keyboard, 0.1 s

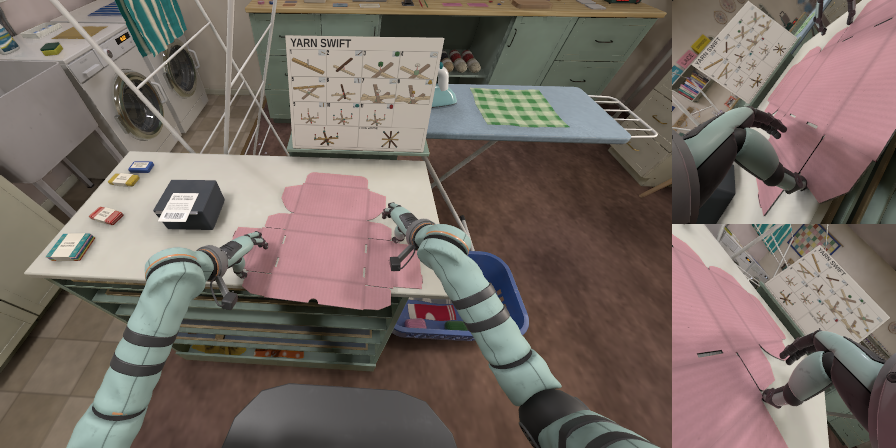R 134 529 408, -10 93 36, -25 -37 89, 49, tips 11 12 105, 18 73 106, 3 73 105. L -187 531 319, 9 97 22, -40 23 -89, 64, tips 7 -2 104, 18 -78 105, 3 -78 105. Base. Camera 552, 0 78 62, 100 0 0

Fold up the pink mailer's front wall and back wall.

R> d7 s5 q1 z11 thumb 1 -3 0 L> d8 s13 z2 thumb 1 1 0
